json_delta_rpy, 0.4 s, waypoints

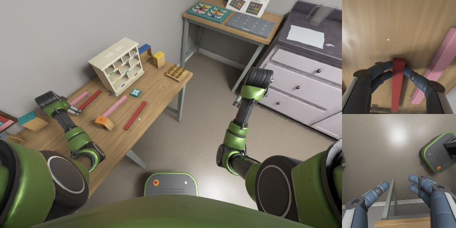R 522 -372 161, -1 -1 -100, -82 58 0, 41, tips 0 -30 145, 12 28 147, -12 28 147. L 544 619 20, 19 -11 -98, 51 86 0, 20, tips 0 17 145, 12 -20 147, -12 -20 146. Base. Head 0 60. Camera 100 1 747, 50 0 -87, 0 -100 0

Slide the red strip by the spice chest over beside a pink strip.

{"right": {"position": {"x": 0.4, "y": -0.1, "z": -0.2}, "thumb": {"thumb_x": 0.0, "thumb_y": -0.2, "thumb_z": 0.4}, "index": {"index_x": 0.0, "index_y": 0.5, "index_z": -0.1}, "middle": {"middle_x": 0.0, "middle_y": 0.2, "middle_z": -0.1}}, "left": {"position": {"x": -18.5, "y": 8.6, "z": -1.2}, "rotation": {"roll": 0.0, "pitch": 0.2, "yaw": 0.0}, "grip": 0.04, "thumb": {"thumb_x": 0.0, "thumb_y": -8.3, "thumb_z": -3.1}, "index": {"index_x": 0.0, "index_y": 8.9, "index_z": -2.9}, "middle": {"middle_x": 0.0, "middle_y": 7.0, "middle_z": -1.9}}, "head": {"pan": 0.2, "tilt": 0.0}}
